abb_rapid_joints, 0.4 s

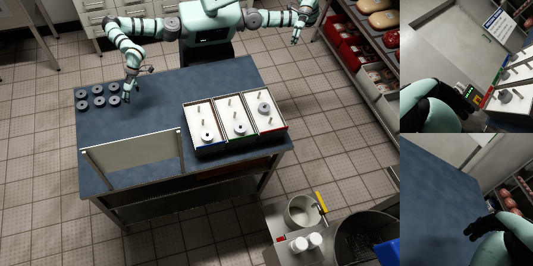R joints 106 115 -73 115 107 -97 98, 508 -472 953, 0 0 -100, 75 -66 0, 69, tips 12 -1 104, 18 80 106, 4 80 105. L joints 44 90 35 115 130 -95 44, 471 310 1117, 38 -22 -90, -78 45 -44, 24, tips 12 -21 105, 18 -57 105, 4 -57 105. Torso joints 94. Base. Camera 1411 -333 2075, -49 10 -87, 20 98 0
T_ROB_R: MoveAbsJ [106.4,114.7,-73.1,114.9,106.6,-97.3,98.1], vmax, fine, tool0;
T_ROB_R: g_MoveTo 68.8;
T_ROB_R: Set_thumb [12.4,-1.5,104.5];
T_ROB_R: Set_index [18.0,79.8,105.6];
T_ROB_R: Set_middle [3.7,80.0,105.4];
T_ROB_L: MoveAbsJ [43.9,89.7,35.0,115.2,130.4,-94.7,43.5], vmax, fine, tool0;
T_ROB_L: g_MoveTo 23.6;
T_ROB_L: Set_thumb [12.3,-21.0,104.7];
T_ROB_L: Set_index [17.6,-57.1,105.3];
T_ROB_L: Set_middle [3.6,-57.3,105.2];
Set_torso [94.0];
Set_base [0.0,0.0,0.0];

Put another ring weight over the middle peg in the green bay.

T_ROB_R: MoveAbsJ [105.5,125.4,-81.3,113.2,101.7,-82.6,82.9], vmax, fine, tool0;
T_ROB_R: Set_thumb [12.5,-1.4,104.5];
T_ROB_R: Set_index [18.0,79.9,105.6];
T_ROB_R: Set_middle [3.7,79.4,105.4];
T_ROB_L: MoveAbsJ [43.9,89.9,34.9,115.2,130.3,-94.6,43.5], vmax, fine, tool0;
T_ROB_L: Set_thumb [12.6,-21.7,105.0];
T_ROB_L: Set_index [17.5,-56.9,105.3];
T_ROB_L: Set_middle [3.6,-57.3,105.1];
Set_base [0.1,0.1,0.0];
